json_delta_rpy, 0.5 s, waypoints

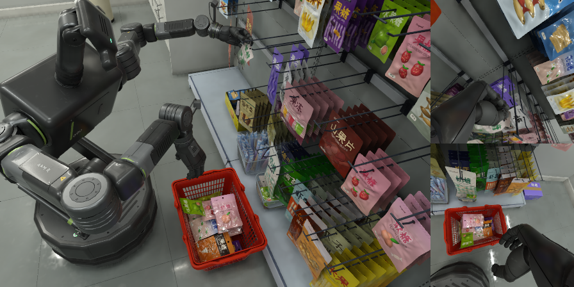R 473 85 642, -48 5 -88, 88 2 -48, 45, tips 15 17 125, 21 76 125, 4 77 125, -13 77 121, -28 79 109. L 447 635 814, 86 -51 0, -49 -84 24, 0, tips 13 -39 125, 22 -49 125, 3 -50 126, -13 -47 122, -28 -49 110. Camera 832 -413 1370, -31 62 -72, 89 46 1

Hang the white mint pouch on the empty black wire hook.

{"right": {"thumb": {"thumb_x": 0.0, "thumb_y": 0.1, "thumb_z": 0.0}, "index": {"index_x": -0.1, "index_y": -0.2, "index_z": -0.1}, "middle": {"middle_x": 0.0, "middle_y": 0.1, "middle_z": 0.0}, "ring": {"ring_x": 0.0, "ring_y": 0.1, "ring_z": 0.0}, "little": {"little_x": 0.1, "little_y": 0.2, "little_z": 0.0}}, "left": {"position": {"x": 10.5, "y": 9.4, "z": -6.4}, "thumb": {"thumb_x": 2.8, "thumb_y": -13.2, "thumb_z": -3.4}, "index": {"index_x": -2.0, "index_y": 7.5, "index_z": -3.2}, "middle": {"middle_x": 1.1, "middle_y": 4.9, "middle_z": -2.9}, "ring": {"ring_x": 0.0, "ring_y": 0.2, "ring_z": -0.1}, "little": {"little_x": 0.0, "little_y": -0.6, "little_z": -0.1}}}
